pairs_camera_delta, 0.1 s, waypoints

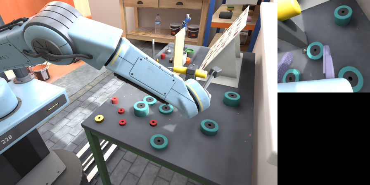R 227 19 597, 53 2 85, 80 31 -51, 72. Camera 452, -5 -81 -58

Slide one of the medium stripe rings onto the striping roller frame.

position x=+3 y=+6 z=+12
